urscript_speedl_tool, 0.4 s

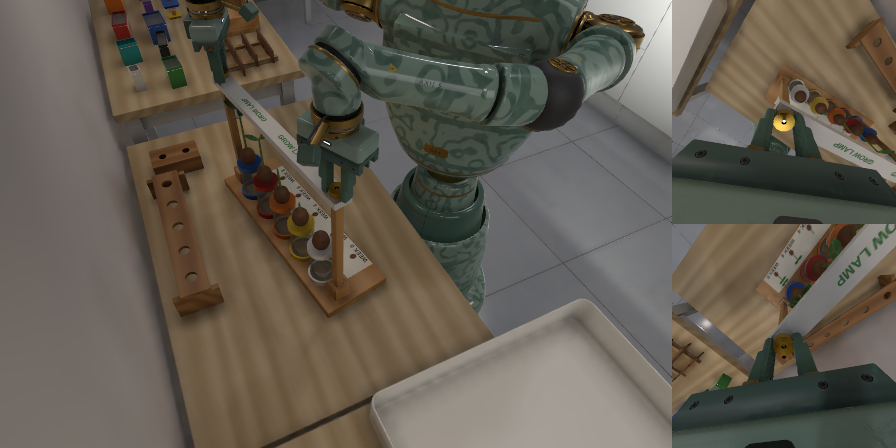R -238 503 839, 0 100 0, -4 0 -100, 25. L -3 501 502, -1 100 0, -79 0 61, 27. Base. Camera 821, -1 76 65, 100 1 0

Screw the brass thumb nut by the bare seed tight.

speedl(in_tool([0.000, 0.000, 0.000, 0.00, 0.00, 0.00]), a=5) # right
rq_move(219) # right
speedl(in_tool([0.000, 0.002, 0.000, -0.01, 0.00, 0.73]), a=5) # left
rq_move(217) # left
set_base([0.000, 0.000, 0.000])
